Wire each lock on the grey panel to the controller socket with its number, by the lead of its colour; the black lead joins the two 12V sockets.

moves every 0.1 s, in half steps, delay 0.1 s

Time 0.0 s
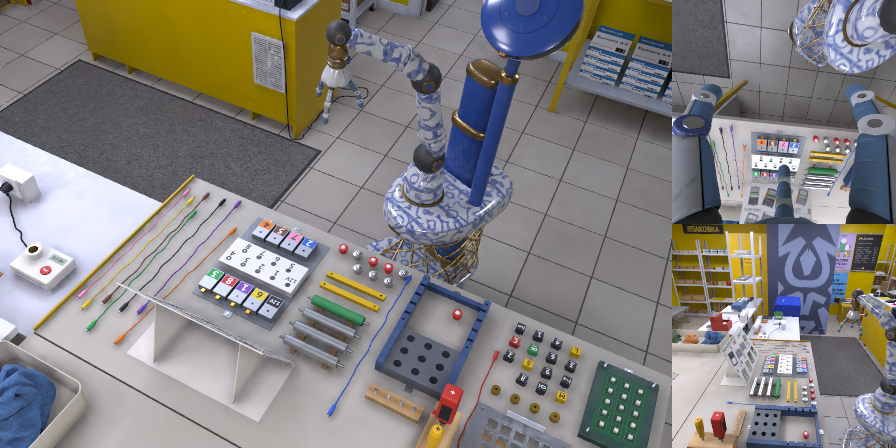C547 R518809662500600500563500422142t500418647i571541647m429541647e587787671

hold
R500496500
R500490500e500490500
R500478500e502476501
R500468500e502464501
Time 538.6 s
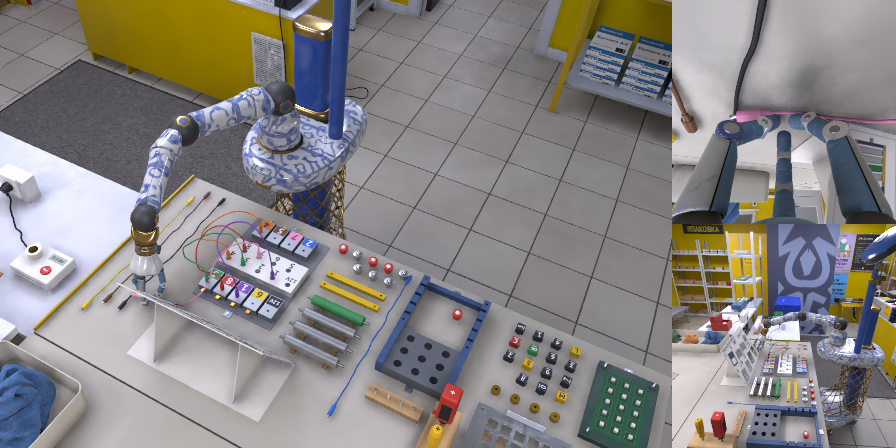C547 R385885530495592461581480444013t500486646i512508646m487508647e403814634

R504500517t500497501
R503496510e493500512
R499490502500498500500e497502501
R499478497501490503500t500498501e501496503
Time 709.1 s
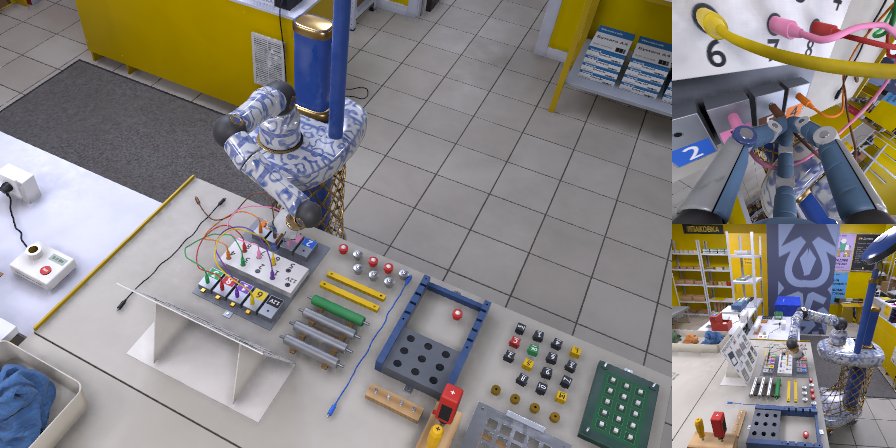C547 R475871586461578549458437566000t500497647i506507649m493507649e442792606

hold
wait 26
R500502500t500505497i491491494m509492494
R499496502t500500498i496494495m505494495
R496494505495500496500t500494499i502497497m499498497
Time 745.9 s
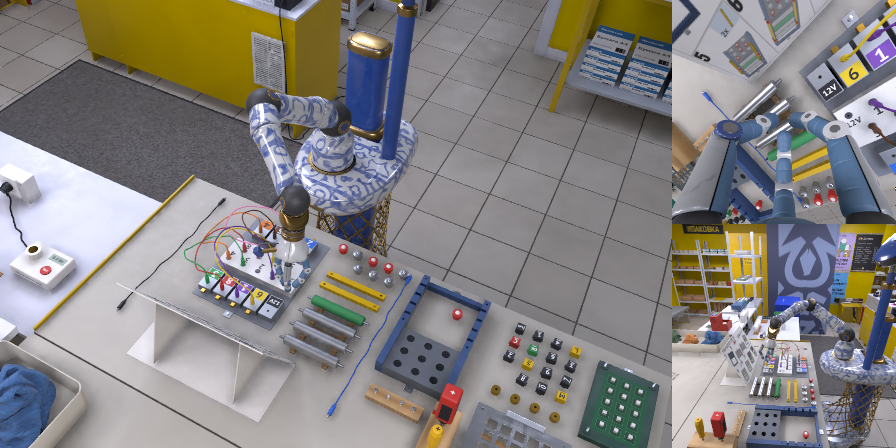C547 R488845510493595470519531593015t500484647i513507647m487508646e467770607

R502540389463526511500e542532441
R498542400465524512500
R496538423470520510500
R496530445479516509500
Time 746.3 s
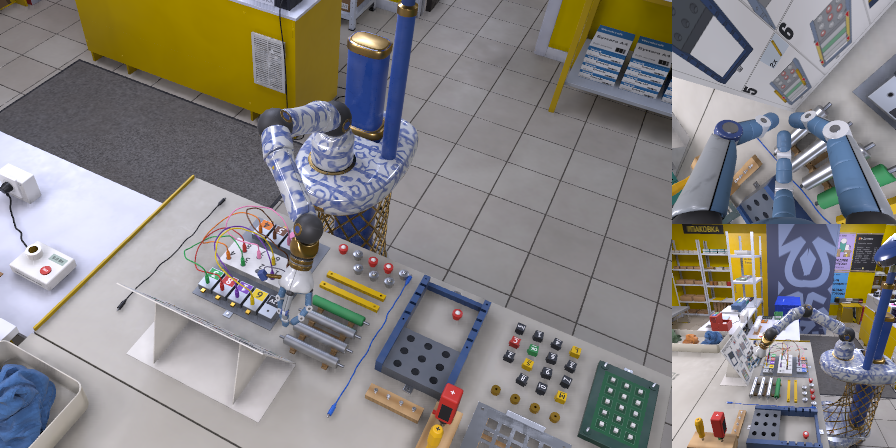C547 R488852487480585451532553578015t500484647i513507647m487508646e475777594

R494522466486510508500
R496518477490506505500
hold
R501504498497502501500
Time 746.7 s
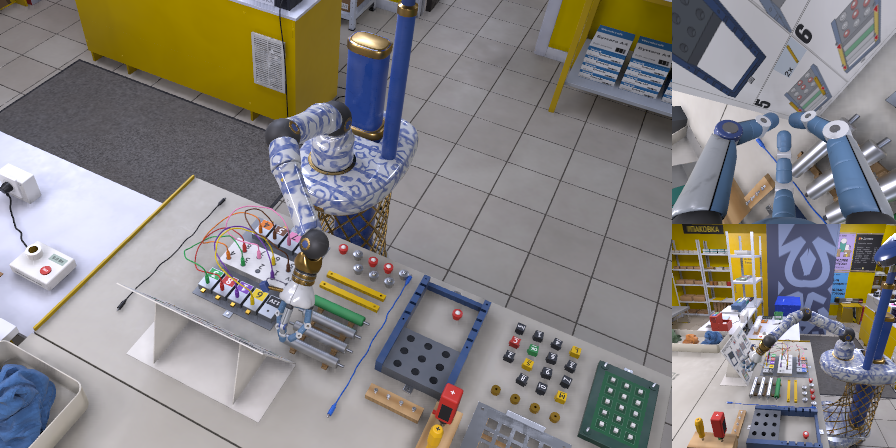C547 R487856480473579445535561571015t500484647i513507647m487508646e481781589

hold
R500500500
hold
B500505500
B500515500
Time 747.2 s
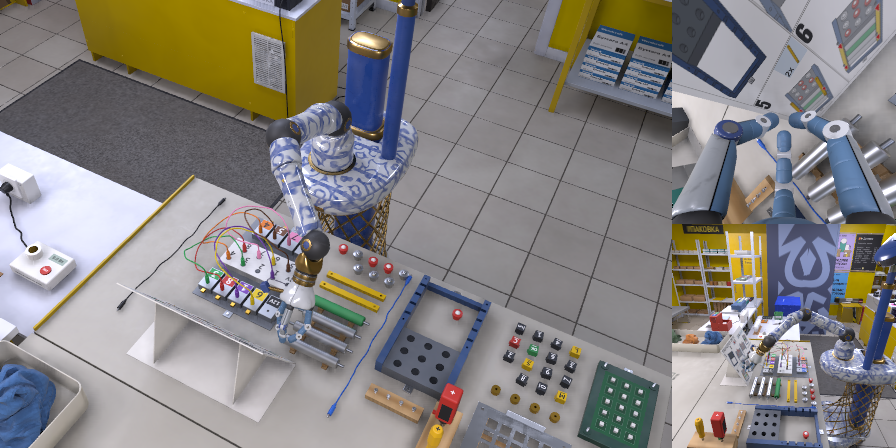C547 R487856480472579445535562570015t500484647i513507647m487508646e481781588

B500526500
B499535500
B499541500
B499546500
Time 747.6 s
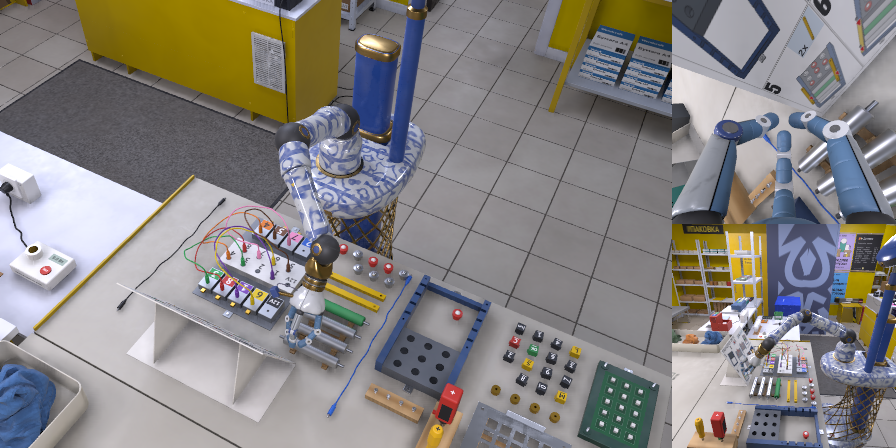C547 R495856475472579445535562571015t500484647i513507647m487508646e489781584

B500549500
B500548500
B500544500
B499539500
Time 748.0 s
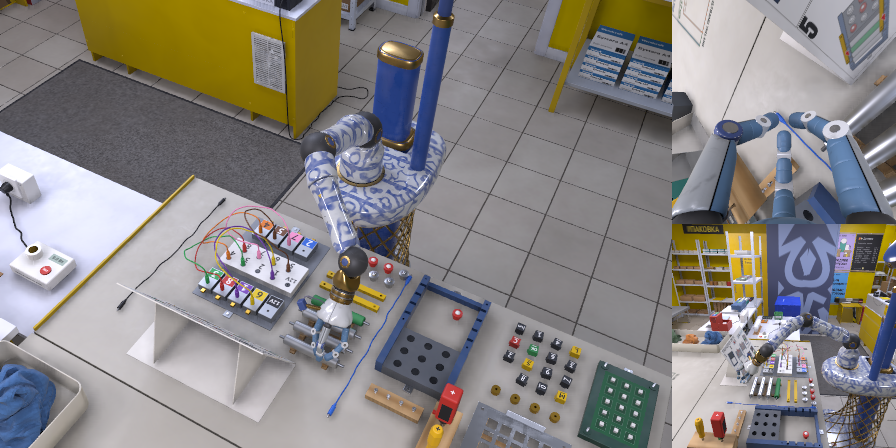C547 R514856464472579445535562571015t500484647i513507647m487508646e510781572

B499532500
B499523500
B500512500
hold
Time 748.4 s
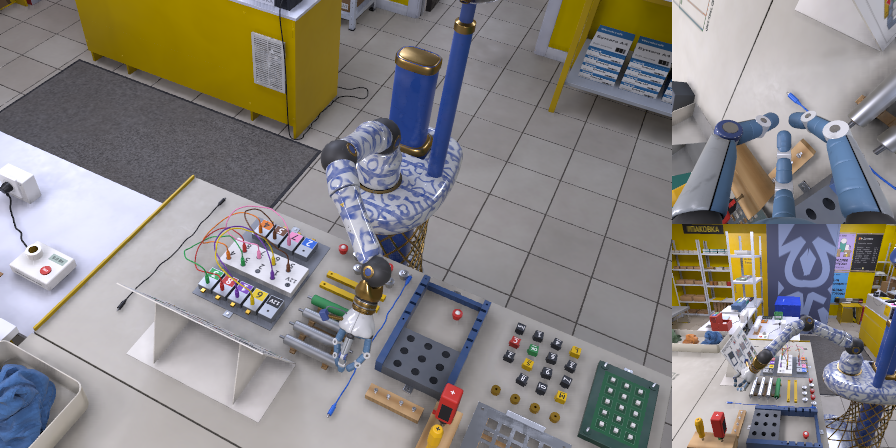C547 R525856459472579445535562571015t500484647i513507647m487508646e519781567

hold
hold
hold
hold
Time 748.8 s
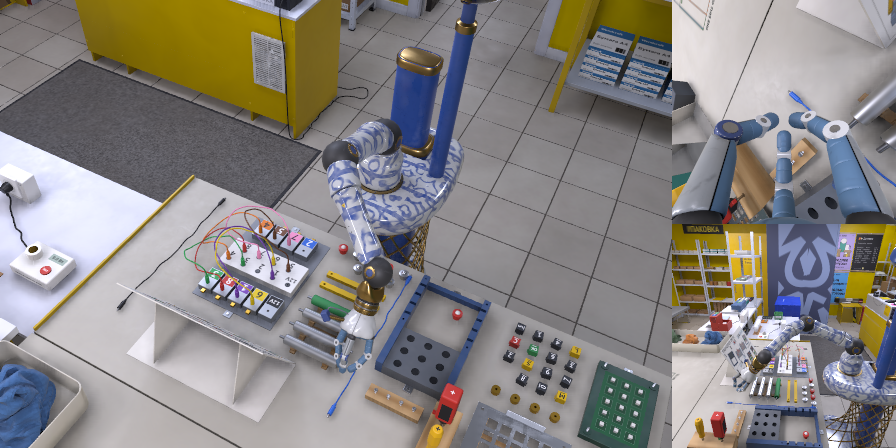C547 R525856459472579445535562571015t500484647i513507647m487508646e519781567

hold
R499512497
R500524496497500501500
R496538494495502502500
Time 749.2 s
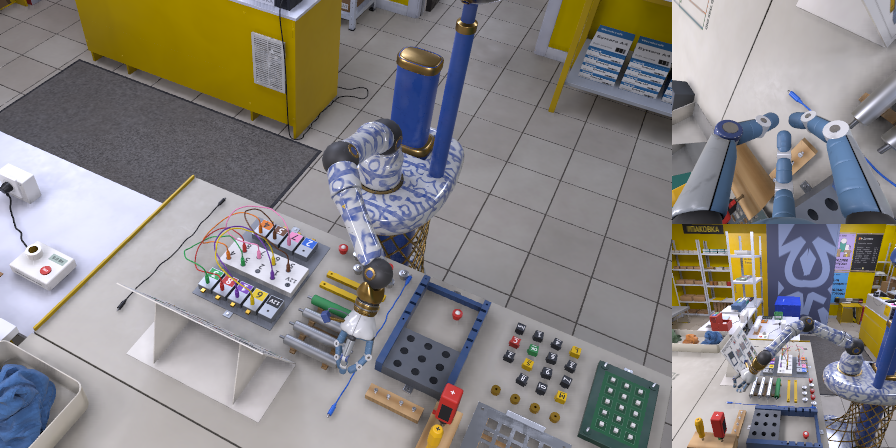C547 R525859458472578445535562570015t500484647i513507647m487508646e519782566

R496548494492502503500
R495556491492502503500
R495560490492502503500
R495560491495502502500e505538483
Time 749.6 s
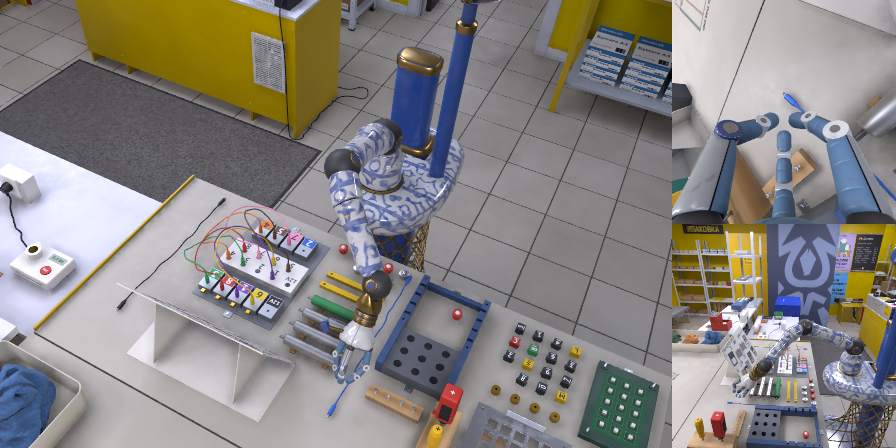C547 R524868456469575442535566567015t500484647i513507647m487508646e520786564

R498556493495502502500e502540484
R498546495495502502500
R497536497
R496524499497500501500
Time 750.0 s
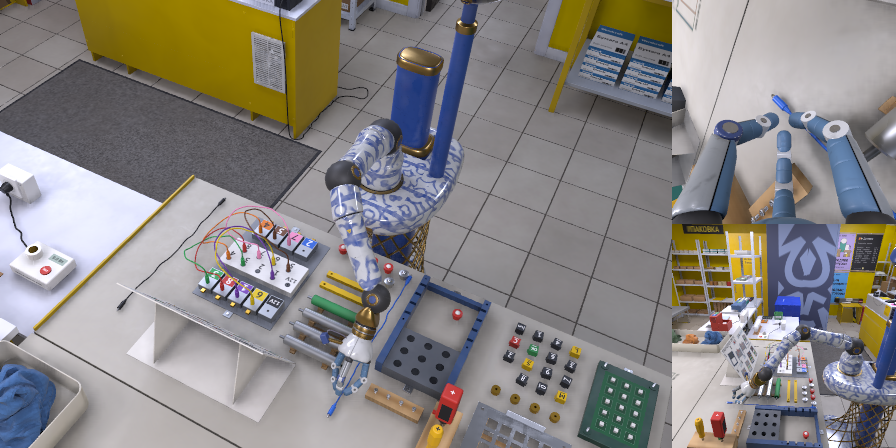C547 R523880455467573440535569564015t500484647i513507647m487508646e521794561

R498514499
hold
hold
R500500500
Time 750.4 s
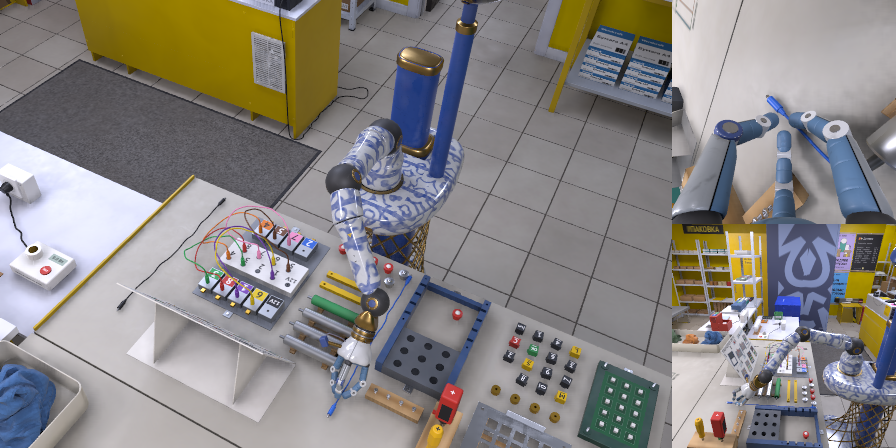C547 R522882454467572439534569563015t500484647i513507647m487508646e521795560

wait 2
R500500496
R497502492
R495504491
R493504491
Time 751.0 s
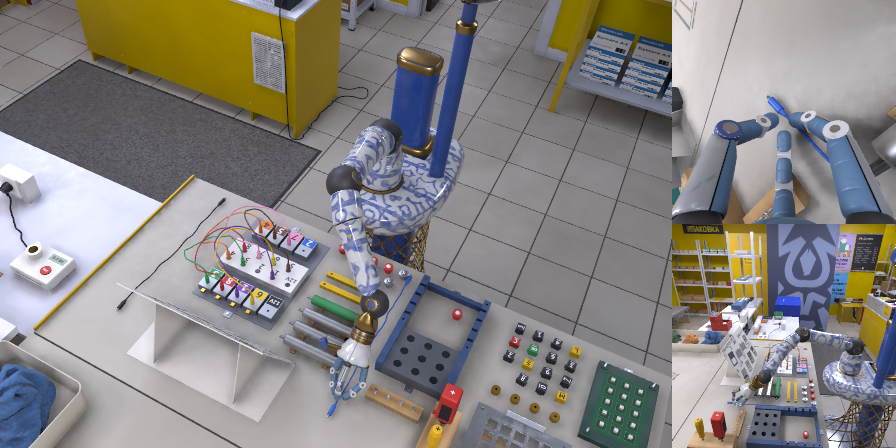C547 R522882453467572439534569563015t500484647i513507647m487508646e522797560

R493504491
R495506491
R496508494
R499508497
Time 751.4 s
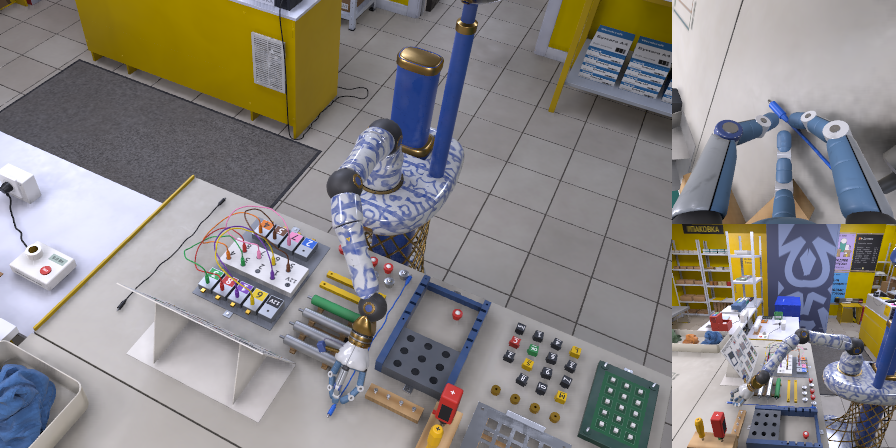C547 R521884452467572439534569564015t500484647i513507647m487508646e522799559

R499506497
R501504498
R500504500
R500506500
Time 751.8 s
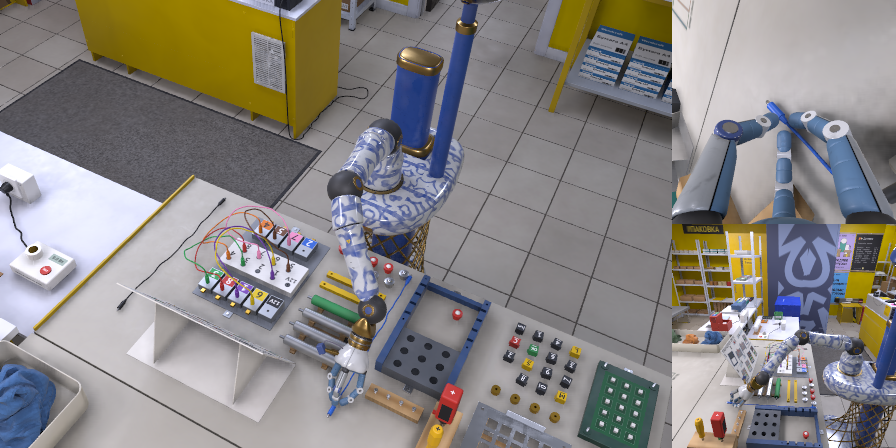C547 R521885451467572439534569563015t500484647i513507647m487508646e523800558

R499506502
R500500500i500501500
R500498500
Rm500502501
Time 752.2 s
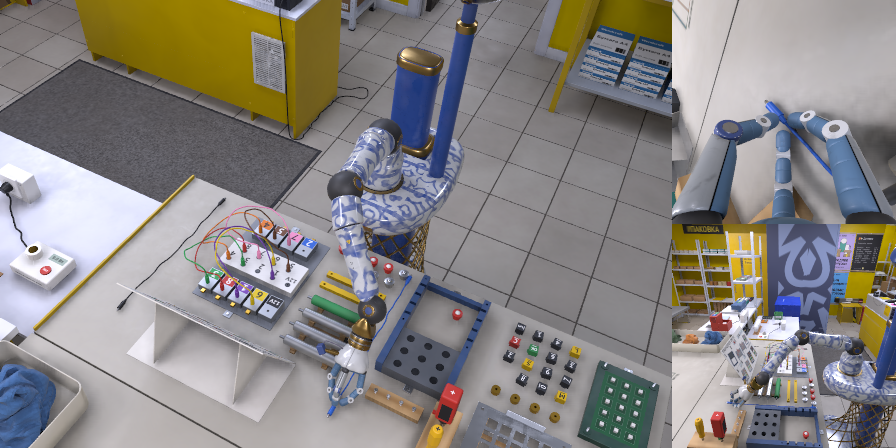C547 R521885451467572439534569563014t500484647i513507646m487507646e523800558

Rm500501501
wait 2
R499500502t500503500i498499500m502500500
Rt500505500i496498500m504498500
R497502501t500505500m505498500
R497504501t500506500i496498500m505498500
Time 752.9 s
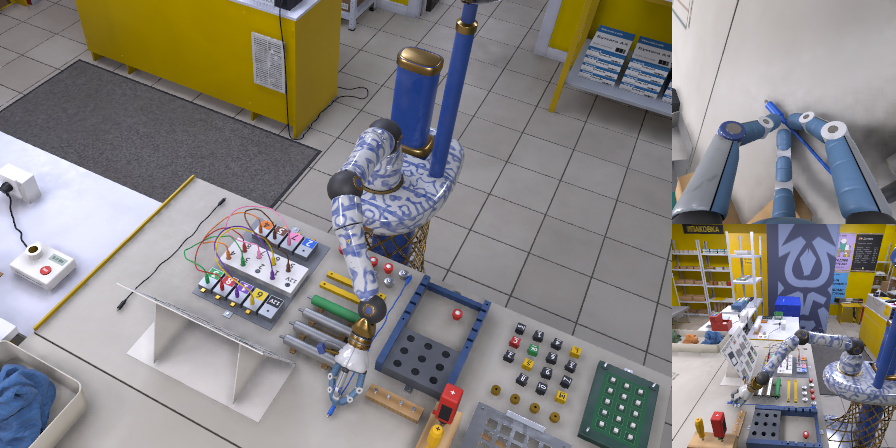C547 R521885451467572439534569563007t500489647i510506647m490505647e523800559

R500506500t500505500i496498500m505498500
R500506500t500506500i496498500m505498500
Rt500506500i495498500m505498500
Rt500502499i494498500m506498500
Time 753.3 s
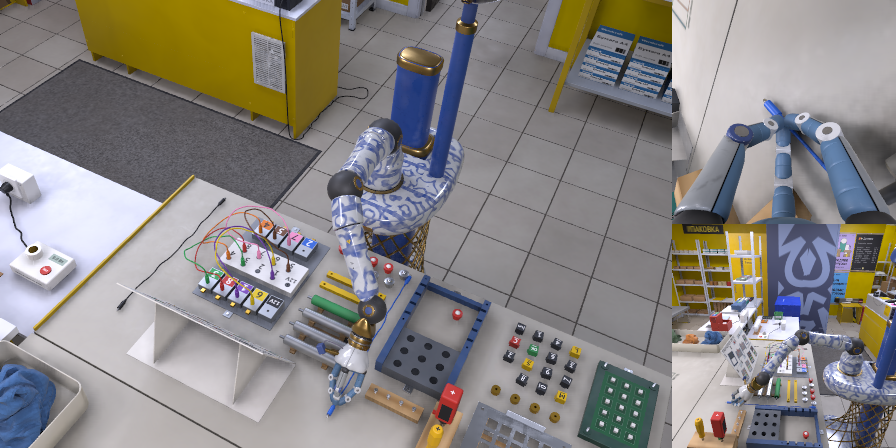C547 R521886452467572439534569563000t500493648i509503648m493503648e523800558

R498496499i493498499m507497499
R498486499t500508497i493499497m507498497
R499472497t500513494i488496492m512495492
R500460500t500514494i486494491m514493491
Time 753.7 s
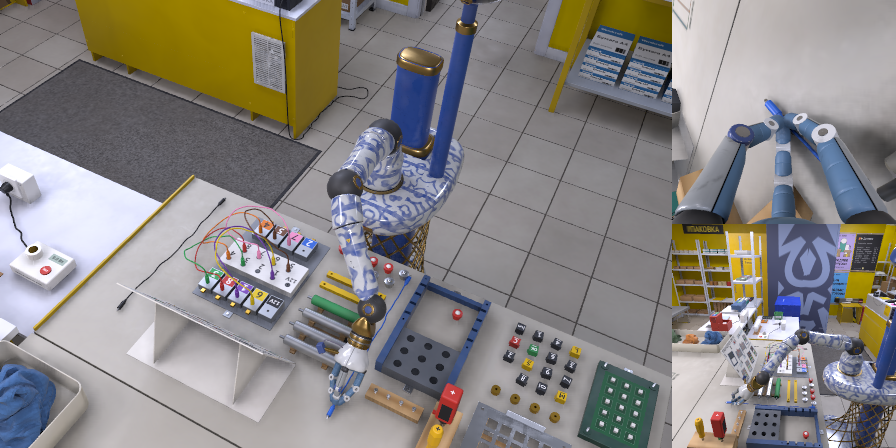C547 R521883451467572439534569563000t500494648i508504649m494504649e522798559

R500458500t500513493i485492491m515492490
R500460500t500513493i485492490m516491489
R500474500t500514493i484491490m517490489
Rt500514492i483490489m518489488
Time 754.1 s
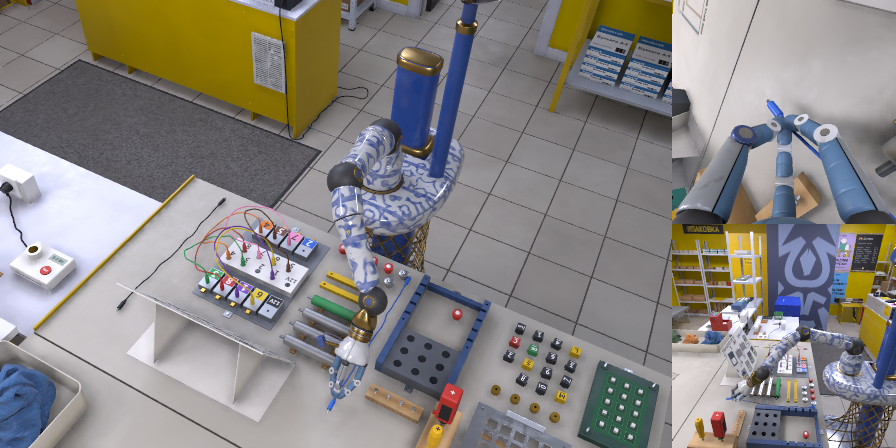C547 R521876451467572439534569563000t500496647i507504648m494504648e522794560

hold
hold
hold
R500472504
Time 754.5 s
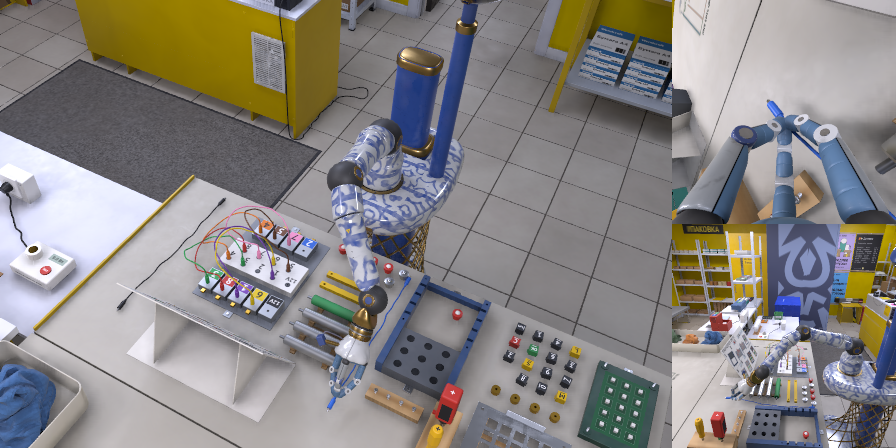C547 R521875451467572439534569563000t500496647i507504648m494504648e522793560

R499442508498496499500e486462518
R501414513496496499500e479446531
R503400519497498497500
R511384521497500497500
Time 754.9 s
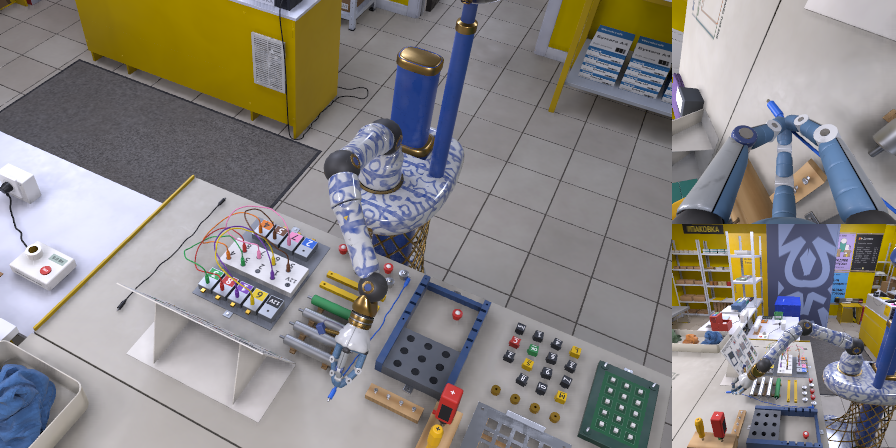C547 R521859454469571437534570563000t500496647i507504648m494504648e519783566

R516374526497500497500
R517372528495500496500e496428550
R518370531494500493500e496432554
R518370535492500493500e499434558
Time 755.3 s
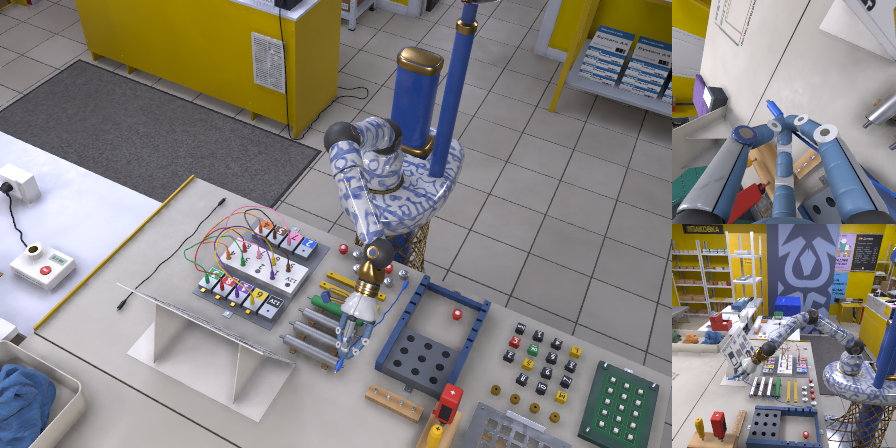C547 R524833460471570434536571560000t500496647i507504648m494504648e519767576

R522370537492500493500e502436561
R521372538490500492500
R521374540489502489500
R523376541490504487500
